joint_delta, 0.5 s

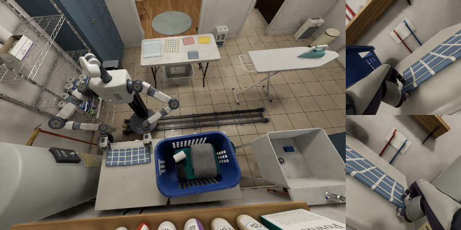R joints 79 42 -124 122 -11 -79 117, 528 -149 878, 50 1 -87, 87 0 50, 13, tips 15 27 124, 15 67 125, 7 44 74, -10 40 66, -21 39 59. L joints 42 61 -80 123 -19 -62 94, 526 226 878, 50 1 -87, -87 -1 -50, 13, tips 15 -27 124, 15 -66 125, 6 -43 74, -10 -40 66, -21 -39 60. Torso joints 719. Base. Camera 717 501 2010, -40 -1 -92, 7 100 -4

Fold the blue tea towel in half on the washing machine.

R546547520595558475448500t500500500i500499500m500500500r500500500l500500500 L526554524593584466454499t500500500i500500500m500500500r500500500l501500499 B500500500
